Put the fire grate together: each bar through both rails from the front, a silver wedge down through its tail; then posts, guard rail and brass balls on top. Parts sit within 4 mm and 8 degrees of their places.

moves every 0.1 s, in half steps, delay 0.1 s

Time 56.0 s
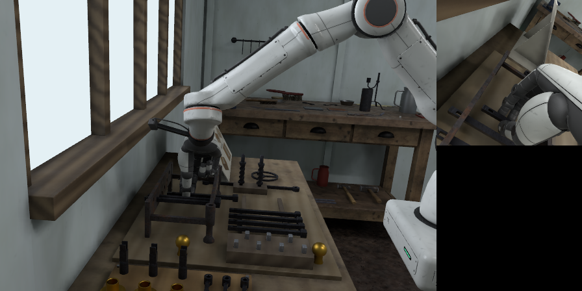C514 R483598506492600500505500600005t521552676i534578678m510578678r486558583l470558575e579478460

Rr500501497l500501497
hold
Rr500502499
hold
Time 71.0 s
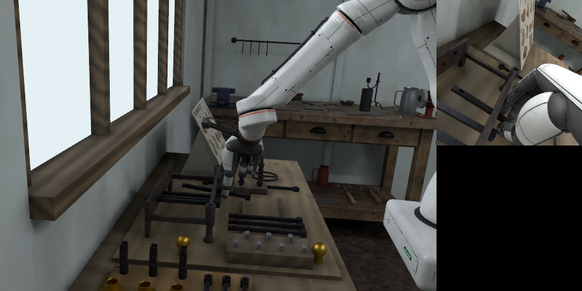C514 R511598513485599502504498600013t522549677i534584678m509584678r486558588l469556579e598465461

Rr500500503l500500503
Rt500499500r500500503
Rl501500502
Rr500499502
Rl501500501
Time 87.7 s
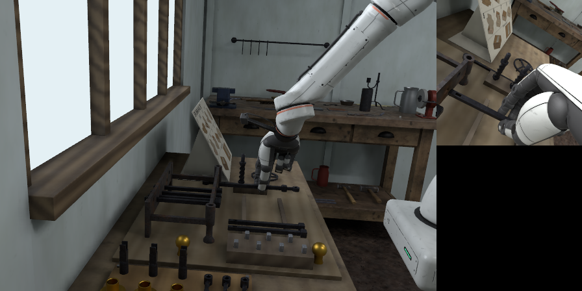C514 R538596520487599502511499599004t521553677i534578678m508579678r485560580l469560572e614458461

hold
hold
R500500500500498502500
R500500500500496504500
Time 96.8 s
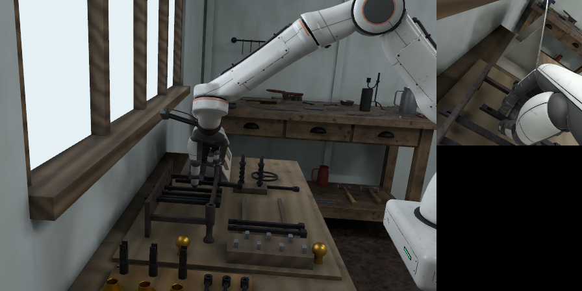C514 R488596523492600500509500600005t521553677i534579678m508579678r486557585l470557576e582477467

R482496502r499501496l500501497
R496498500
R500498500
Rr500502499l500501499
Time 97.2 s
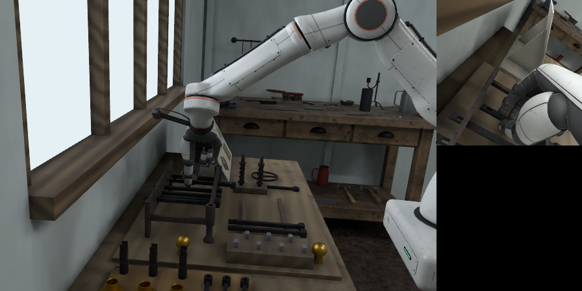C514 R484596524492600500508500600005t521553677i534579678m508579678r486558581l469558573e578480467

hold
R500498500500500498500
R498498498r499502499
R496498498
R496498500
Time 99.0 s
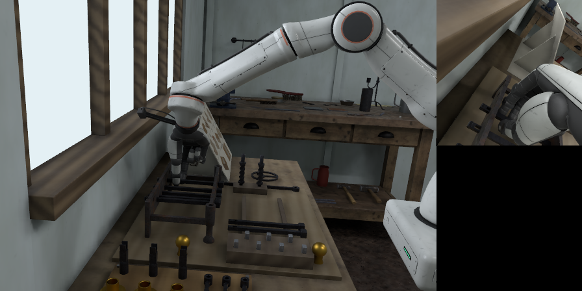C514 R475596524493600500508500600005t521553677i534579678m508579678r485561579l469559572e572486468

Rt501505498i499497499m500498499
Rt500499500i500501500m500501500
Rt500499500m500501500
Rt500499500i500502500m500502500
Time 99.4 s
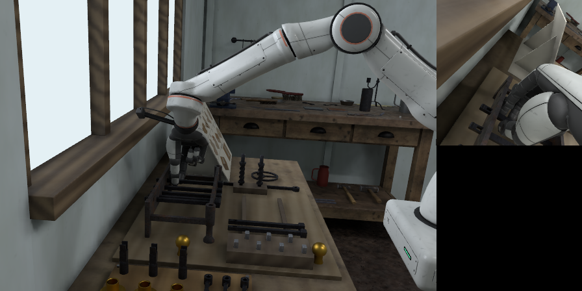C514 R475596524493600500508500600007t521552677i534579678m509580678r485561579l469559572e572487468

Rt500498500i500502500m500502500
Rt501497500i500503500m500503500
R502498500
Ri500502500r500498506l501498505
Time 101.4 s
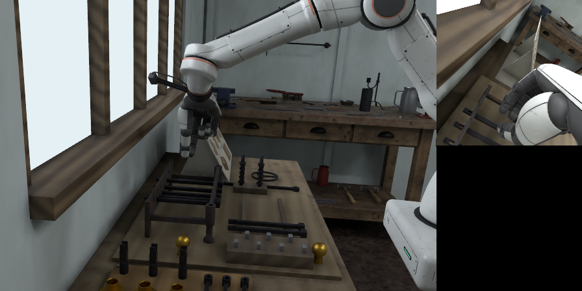C514 R484573519491600501508500600014t521549677i534584678m509584678r486557594l470555585e587472463

R585508451
R587522451
R588530453500500500500
R587538451
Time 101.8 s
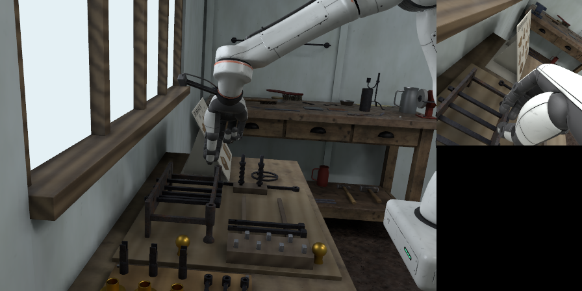C514 R502573508489599501507499600014t521549677i534584678m509584678r486557594l470555585e602463458

R582540453498500500500
R582546453498500500500
R580546456
R580550456500500500500
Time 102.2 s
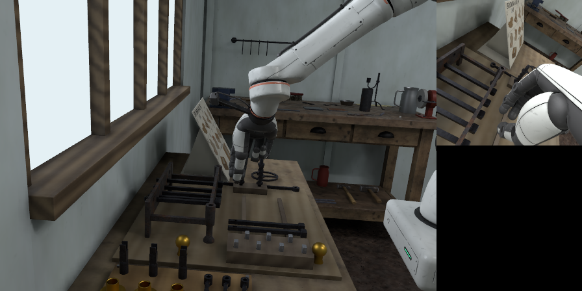C514 R520583498487599502507499600014t521549677i534584678m509584678r486557594l470555585e613458455

R576552458
R572552460498500500500
R567548463
R551538473
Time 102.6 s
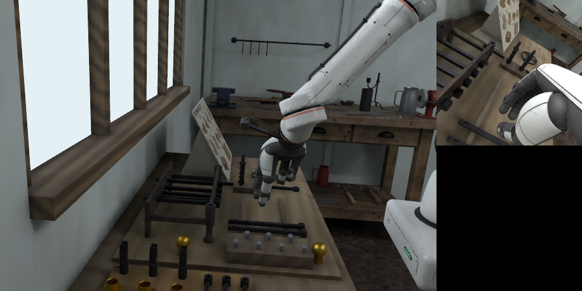C514 R536594489486599502507499600014t521549677i534584678m509584678r486557594l470555585e619457452

R532526483
R517514492
hold
R500498502500500500500
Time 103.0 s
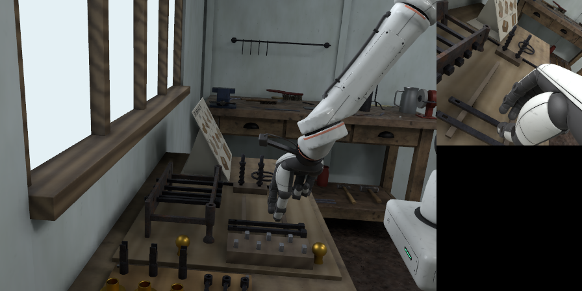C514 R544600484486599502507499600014t521549677i534584678m509584678r486557594l470555585e620456451

hold
hold
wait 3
R500500500
hold
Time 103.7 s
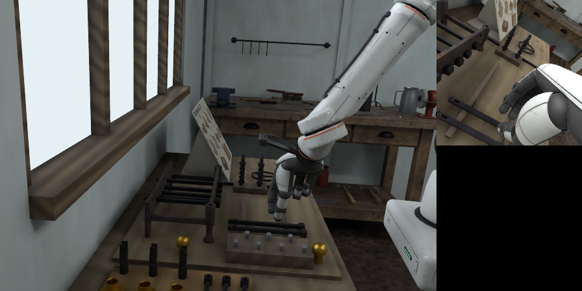C514 R544600484486599502507499600014t521549677i534584678m509584678r486557594l470555585e620456451

hold
hold
R502516502
R502530502
R500534500
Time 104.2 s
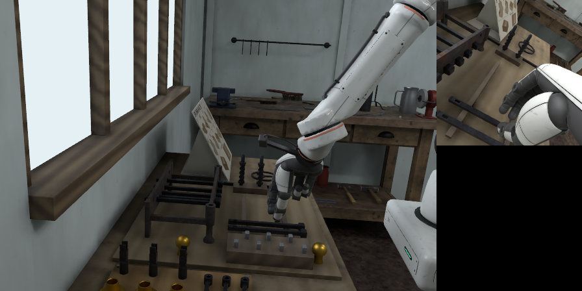C514 R544602484486599502507499600014t521549677i534584678m509584678r486557594l470555585e618457451

R500528500
R502518500
hold
hold
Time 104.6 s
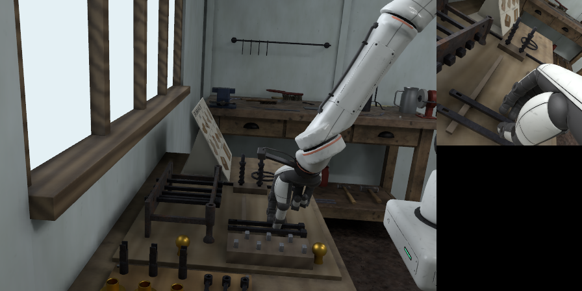C514 R544608484486599502507499600014t521549677i534584678m509584678r486557594l470555585e612459451

Rt500504500i500497500m500497500
Rt500506500i500494500m500494500
Rt500506500i500494500
Rt500500499i500494500m500494500
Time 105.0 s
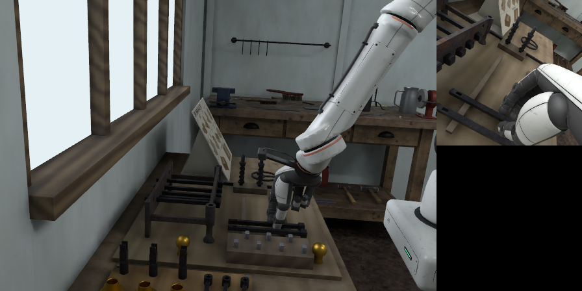C514 R544608484486599502507499600009t521551677i534581678m509581678r486557594l470555585e612459451

Rt501508497i499496498m500496498r500500499l500500499
Rt501517495i498494497m500494496r500500496l500500496
Rt502524492i498493496m500493495l501501496
Ri498491497r500500496l501501496
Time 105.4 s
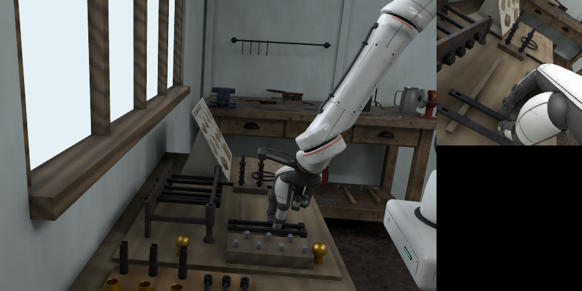C514 R544608484486599502507499600006t521552677i534579678m509579678r486557592l470555583e612459451

R500498502i498489496m499490495r500500496l501501496
Rt502519493r500501496
Rr500501496l501501497
R502496500r500501496l500501497
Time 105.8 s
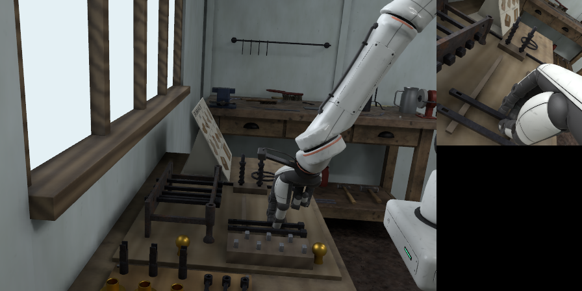C514 R544608484486599502507499600004t522554676i534580678m509580678r486557587l470557578e612459451

R502478502
R501456506t502520493r500501496l500501497
R500440518
R500434536
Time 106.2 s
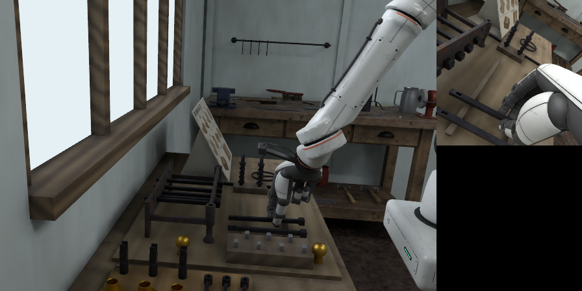C514 R544603485486599502507499600004t521554676i534579678m509580678r486558582l469558574e616457451

R498442562500502500500r499502499l500501499
R497456587
R496474599
R495486605504500500500r500502499
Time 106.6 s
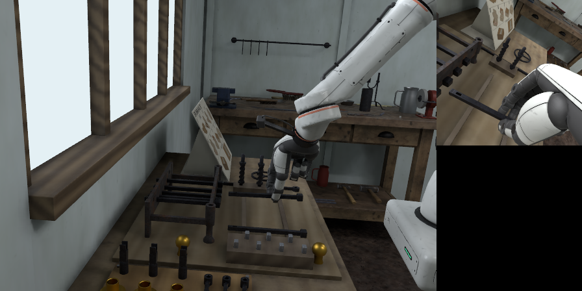C514 R544592497487599501507500600004t521554676i534579678m509580678r486560580l469559572e627455454

R495498605
R492506601504502502500
R492508581
R492508559
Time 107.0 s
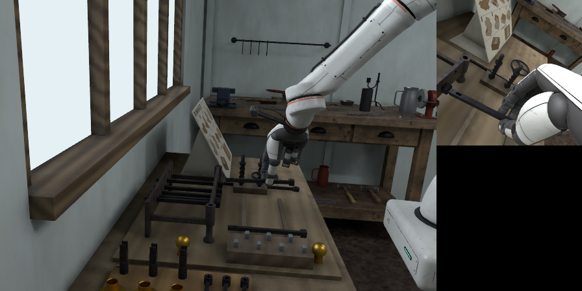C514 R542591520487599501507500600004t521554676i534579678m509580678r486561579l469560572e622456459

R487504533
R483500514
R488500501
hold
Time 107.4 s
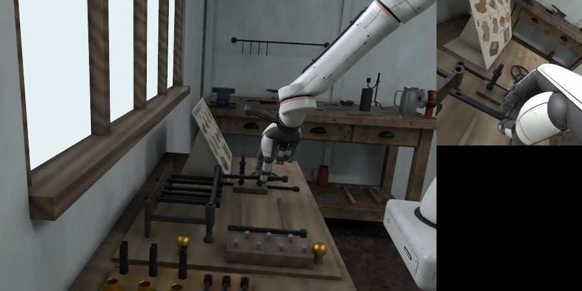C514 R540592529487599502508499600004t521554676i534579678m509580678r486561579l469560572e617458462

hold
R502498500502500500500
hold
hold
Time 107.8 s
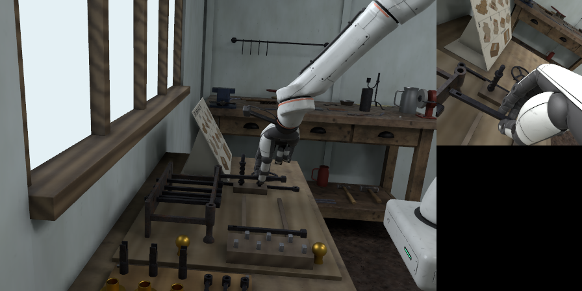C514 R539592529487599503508498600004t521554676i534579678m509580678r486561579l469560572e617458462

R500498500500500504500
R498500500
R498498500
R496498500
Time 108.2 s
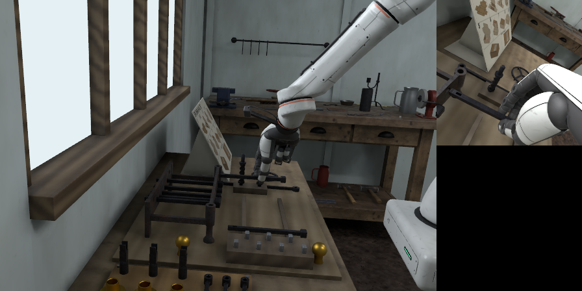C514 R539592529485599504508498600004t521554676i534579678m509580678r486561579l469560572e617458462

R494498501
R494498501
hold
hold
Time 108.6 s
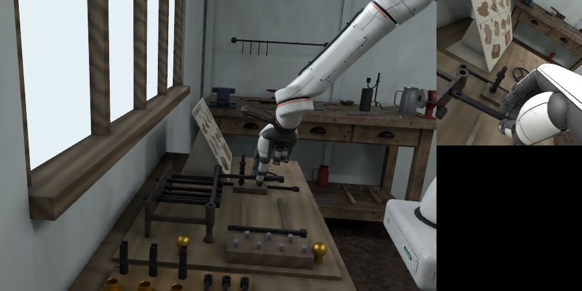C514 R537592529485599504508498600004t521554676i534579678m509580678r486561579l469560572e616458463

hold
R482498500
R462498502
R444498504
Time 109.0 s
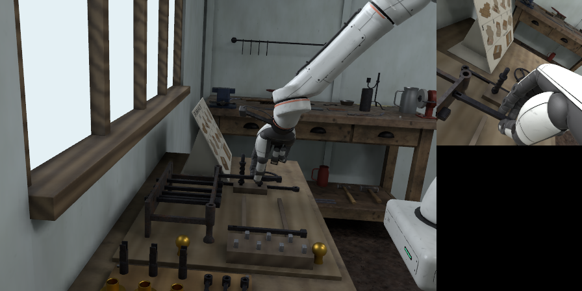C514 R534592529485599504508498600004t521554676i534579678m509580678r486561579l469560572e615458463

R436498505
R430496503
R434496503
R448496503
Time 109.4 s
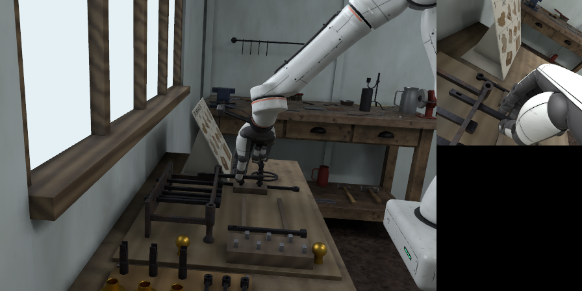C514 R520592530486599503508498600004t521554676i534579678m509580678r486561579l469560572e605462465

R462498504t502515495i498492497m499492496
R480498502t501505499i499497499m500497499
R496498500t500499500i500501500m500501500
R502496500t500499500i500501500
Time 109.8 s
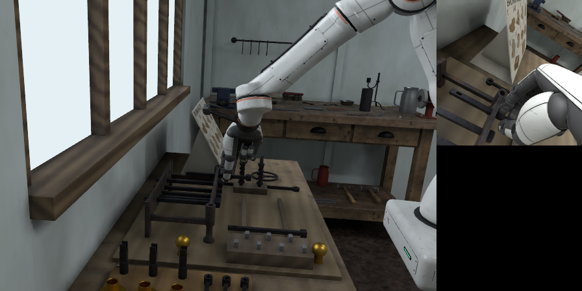C514 R513592530486599503508498600006t522553677i534580678m509580678r486561579l469560572e599465467

Rt500499500i500502500m500502500
Rt500499500i500502500m500502500
Rt500497500i500503500m500503500
hold
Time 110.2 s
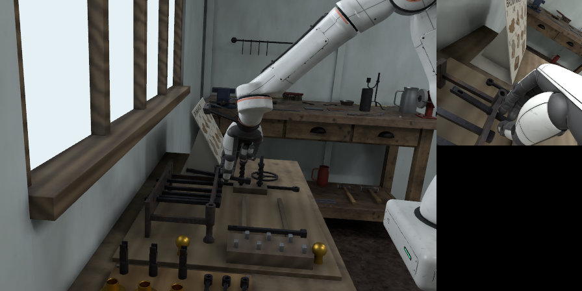C514 R513592530485599504508498600011t521551677i534582678m509583678r486561579l469560572e599465467

Rr500498505l501498504
Rl500498504
Rr500497509l501497508
Rr500499506l500499505
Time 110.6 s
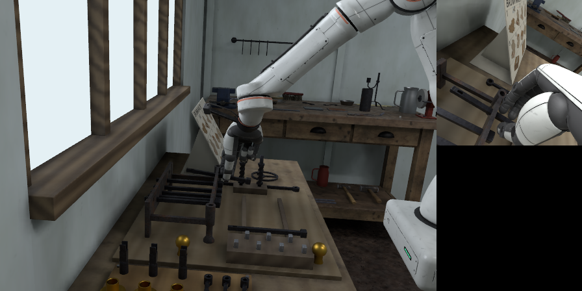C514 R513592531485599504508498600015t521548677i534584678m509584678r486559584l469557576e599465467

Rr499500505l500500504
Rr500500503l500500502
Rr500500503l501500502
Rl501500502
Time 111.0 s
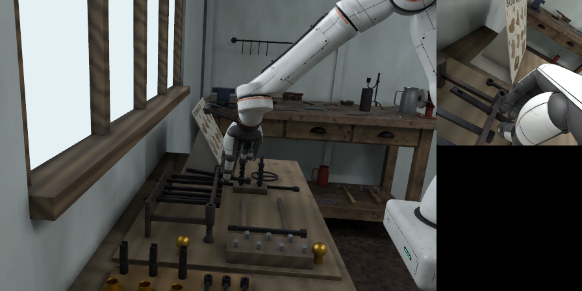C514 R513592531485599504508498600015t521548677i534584678m509584678r486558591l469556582e599465467

Rr500499502l501500502
hold
Rr500499501l500499501
Rl500499501
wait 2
R502476500
R502452500500500502500
R494430501
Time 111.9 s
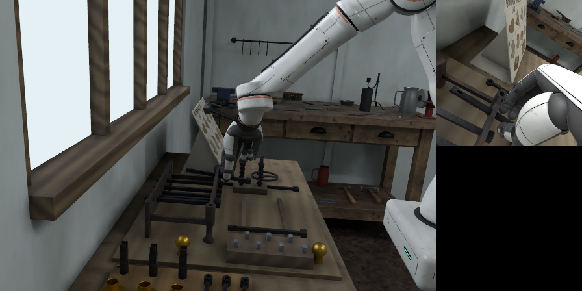C514 R513591531485599504508498600015t521548677i534584678m509584678r486557594l469555585e600464466

R484424502498498502500
R472436503498498502500
R462460504
R454496503498500502500
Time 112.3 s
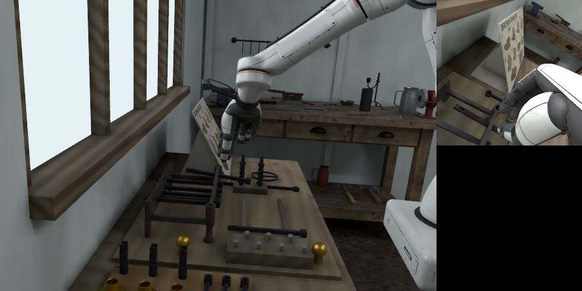C514 R509576531483599503507498600015t521548677i534584678m509585678r486557594l469555585e606462464

R450524505
R458552506500500504500
R470570503501498506500
R486564501
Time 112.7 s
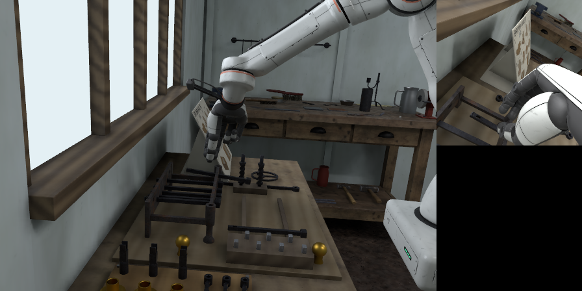C514 R499580532482598502508499600015t521548677i534584678m509585678r486557594l469555585e597466467

R498548500
R502524500
hold
hold
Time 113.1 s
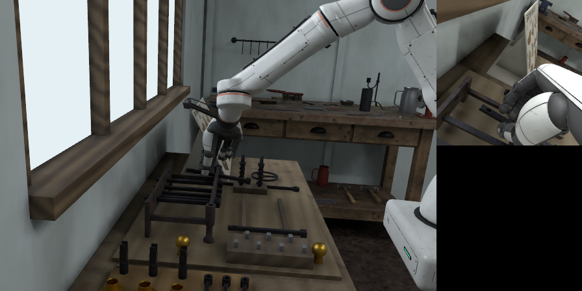C514 R496591532481598502507499600015t521548677i534584678m509584678r486557594l469555585e591470469

hold
R502498500498500500500t500506500i500494500m500494500
hold
Rt500506500i500493500m500494500
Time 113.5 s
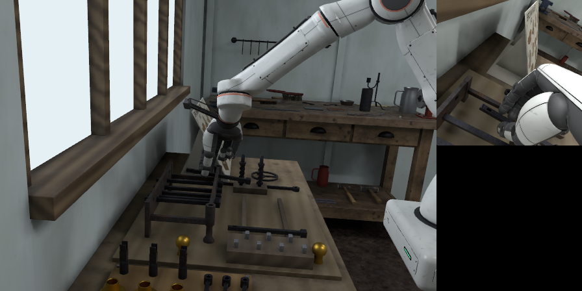C514 R496591532480598501507500600009t521551677i534581679m509581678r486557594l469555585e591470469

Rt500502499i499497499m500499499
Rt501510497i498495498m499496498r500500499l501500499
Rt502518494i498492497m499493496r500500496l501501496
Rt503523492i498490496m499491496
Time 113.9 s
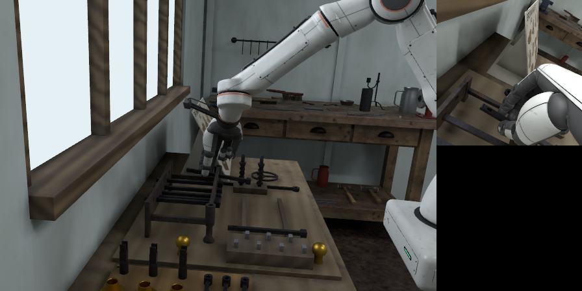C514 R496591532480598501507500600006t521552677i534579678m509579678r486557593l470555584e591470469

Rr500500496l501501496
R496500500500500496500i498489496m500491496r500500496l501501496
R484502500501500486500t502521493r500500496
R468502501498500482500r500501496l500501497
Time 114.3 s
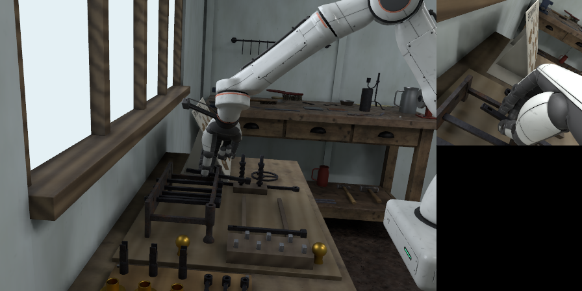C514 R496591532483599501507500600005t521553677i534579678m509578678r486557587l470557578e591470469

R458502500499500486500m499491496r500501496l500501497
R458502502499500492500
R462500502r499501496l500501497
R474498503
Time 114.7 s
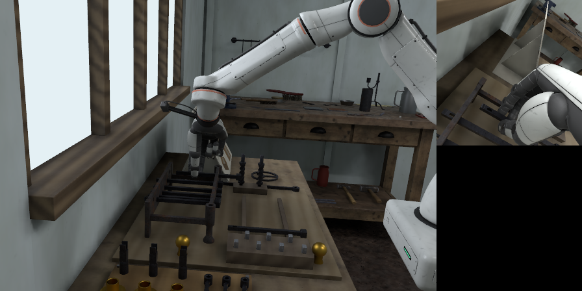C514 R487592532493600500507500600005t521553677i534579678m509579678r486558583l470558575e582478470

R488496501
Rr500502499l500501499
hold
hold
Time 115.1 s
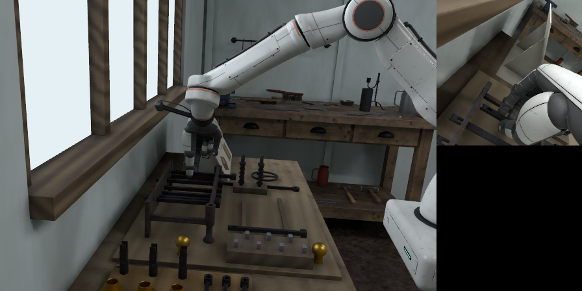C514 R485592533492600500507500600005t521553677i534579678m509579678r486559580l469560573e579480471

R500498500500500498500r499502499
R496500500500500496500
R494500499
R496498498
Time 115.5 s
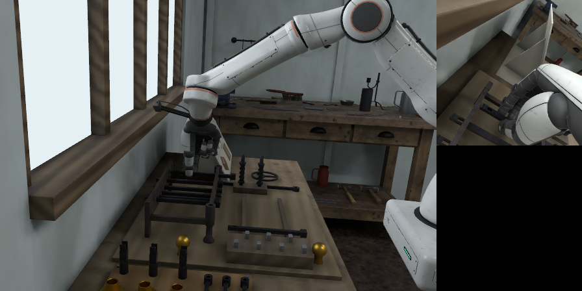C514 R484592533494600500507500600005t521553677i534579678m509579678r485561579l469560572e578481471

R496496500
R496498500
R496498500
hold
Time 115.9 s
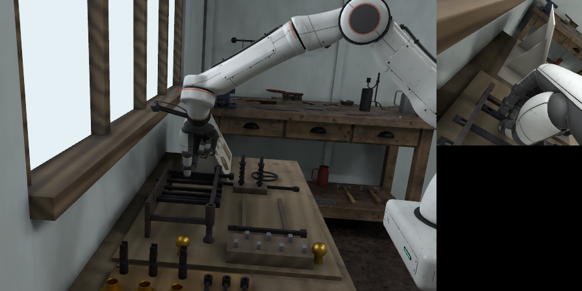C514 R483592533494600500507500600005t521553677i534579678m509579678r485561579l469560572e577482471

hold
hold
R492498501
R480498502
R472498501
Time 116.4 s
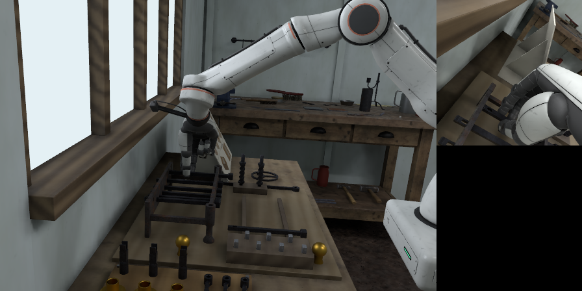C514 R482592533494600500507500600005t521553677i534578678m509579678r485561579l469560572e577483471

R474498501
R482498502
R490498501
R494498501
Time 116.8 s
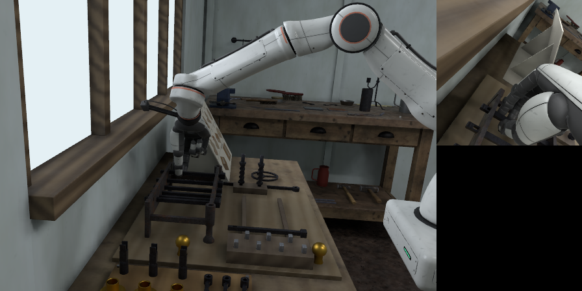C514 R476592533494600500507500600005t521553677i534578678m509579678r485561579l469560572e573487472

R496498500t502516495i498492497m499493497
Rt501506498i499497499m500497499
Rt500499500i500501500m500501500
Rt500499500i500501500m500501500
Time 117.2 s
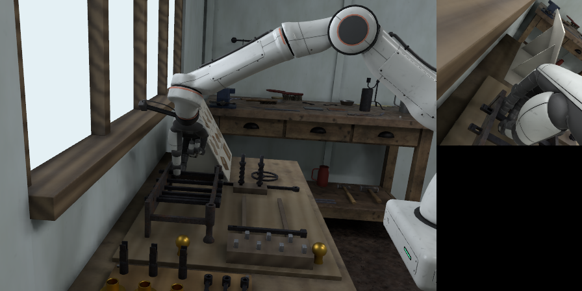C514 R475592533494600500507500600006t521552677i534579678m509579678r485561579l469560572e572487472

Rt500499500i500502500m500502500
Rt501498500i500502500m500502500
Rt501496500i500504500m500504500
hold
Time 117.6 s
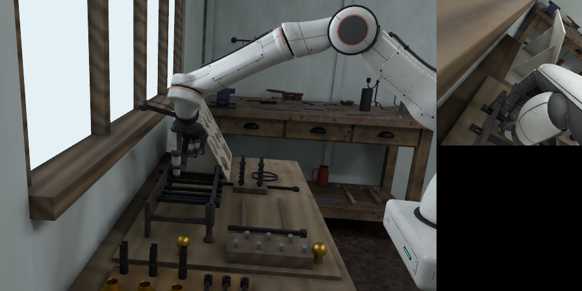C514 R475592533494600500507500600011t521549677i534581678m509582678r485561579l469560572e572488472

Rt500499500i500504500r500499502l500499502
hold
Ri500503500r501499501
hold
Ri501503501r499500500
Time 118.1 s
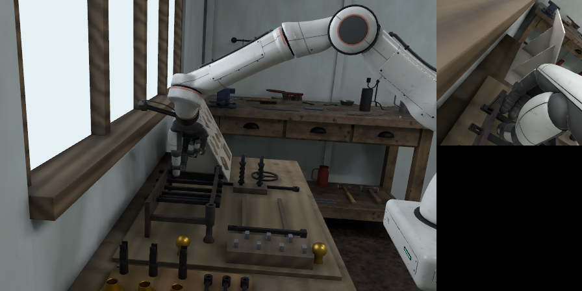C514 R475592533494600500507500600016t521547677i534585678m509585678r486560581l468559574e573487472

Rr499500500
hold
R502494500
R502476500
R504454498i500499500
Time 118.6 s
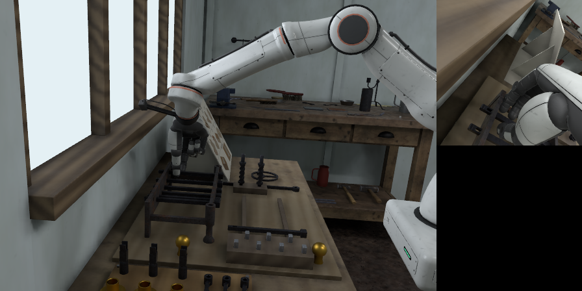C514 R475591533494600500507500600017t521548677i535587679m509585678r485560581l468559574e573487472

R511428493r500500504l501498504
R520414484500500502500i499498499r500499506l501499504
R533420472r500499504l502496505
R548434461t500501500r500500503l501498504
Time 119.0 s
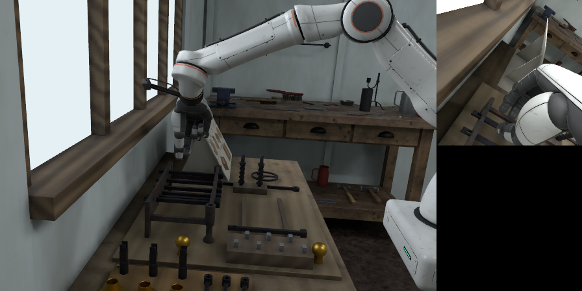C514 R478576531492600501507500600016t521548677i534585678m509585678r486559586l469557578e578481470

R563460447500500500500r500500503l501499505
R576480436500500502500r500500503
R583502431r500500503
R585516429498500500500r500500503l500500502
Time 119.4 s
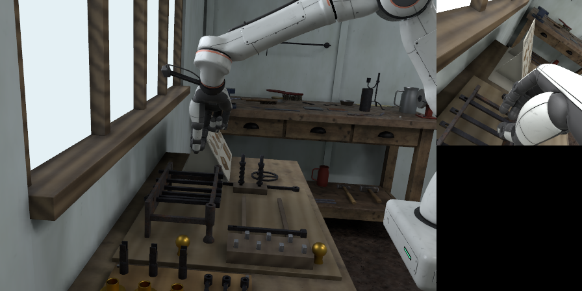C514 R492569519491600501507499600015t521548677i534585678m509585678r486559590l470555583e592469463

R582526433498500500500r500499502
R582534433r500499502
R582542433500500500500l501500500
R580546433r500499501
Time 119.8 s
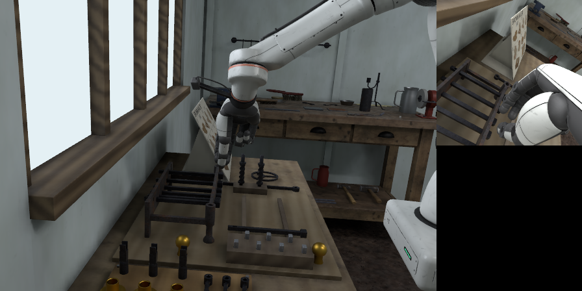C514 R510575504489599501507499600015t521548677i534585678m509585678r486558593l469555585e606461457

R578548436498500500500
R576550438
R574552438498500500500
R574554438
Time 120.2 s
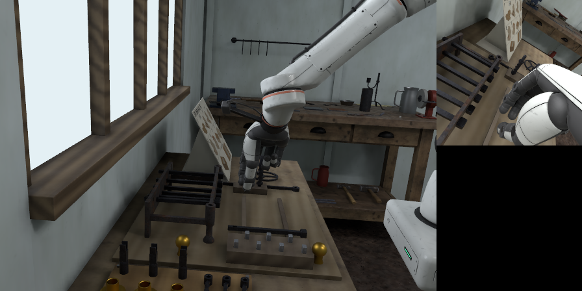C514 R526586490487599502507499600015t521548677i534585678m509585678r486557594l470555585e616457453

R570554442498500500500
R563552447498500500500
R550542459498500500500
R533530472
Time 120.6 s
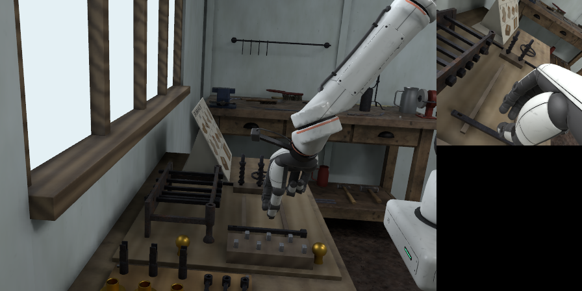C514 R541597478486599502507498600015t521548677i534585678m509585678r486557594l470555585e619457450

R517514488
hold
hold
R500500500
